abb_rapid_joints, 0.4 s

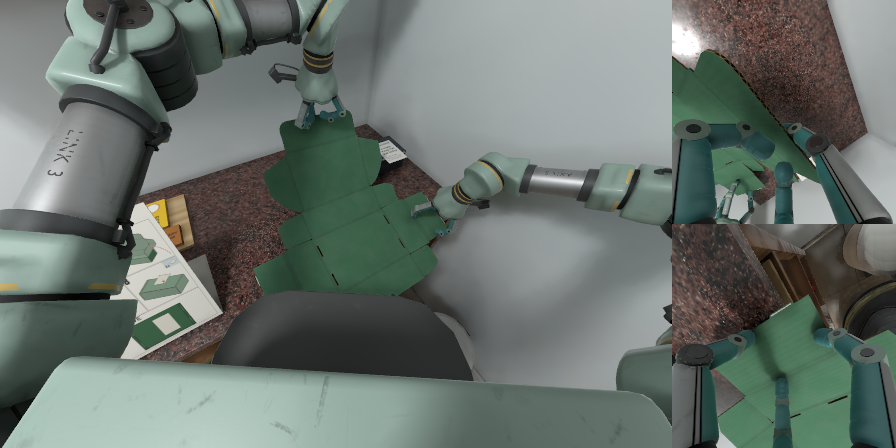R joints 90 50 -113 100 -117 60 66, 541 -265 843, 24 16 -96, -86 49 -14, 76, tips 0 -45 147, 41 23 147, -41 21 146. L joints 109 8 -107 58 -113 103 48, 655 88 1075, 22 14 -97, 82 51 26, 10, tips 0 1 147, 17 -10 108, -16 -9 108. Torso joints 368. Base. Head 3 54. Camera 99 3 1393, 59 3 -81, 5 -100 0
T_ROB_R: MoveAbsJ [90.2,50.5,-113.2,100.2,-116.7,59.7,66.3], vmax, fine, tool0;
T_ROB_R: g_MoveTo 76.0;
T_ROB_R: Set_thumb [0.0,-45.1,146.6];
T_ROB_R: Set_index [40.9,22.6,147.1];
T_ROB_R: Set_middle [-41.3,20.7,146.5];
T_ROB_L: MoveAbsJ [109.1,8.2,-107.4,58.3,-113.3,102.9,47.6], vmax, fine, tool0;
T_ROB_L: g_MoveTo 9.8;
T_ROB_L: Set_thumb [0.0,0.8,147.3];
T_ROB_L: Set_index [16.7,-9.6,108.1];
T_ROB_L: Set_middle [-16.2,-9.4,108.1];
Set_torso [367.5];
Set_base [0.0,0.0,0.0];
Set_head [3.1,53.5];

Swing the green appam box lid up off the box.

T_ROB_R: MoveAbsJ [92.7,40.4,-118.3,88.5,-107.3,70.3,55.9], vmax, fine, tool0;
T_ROB_R: g_MoveTo 75.3;
T_ROB_R: Set_thumb [0.0,-44.5,146.6];
T_ROB_R: Set_index [41.1,24.7,147.0];
T_ROB_R: Set_middle [-37.3,24.7,147.5];
T_ROB_L: MoveAbsJ [109.7,8.6,-105.8,61.2,-110.9,105.2,48.8], vmax, fine, tool0;
T_ROB_L: g_MoveTo 10.1;
T_ROB_L: Set_thumb [0.0,-0.8,146.4];
T_ROB_L: Set_index [16.5,-9.1,108.3];
Set_torso [363.9];
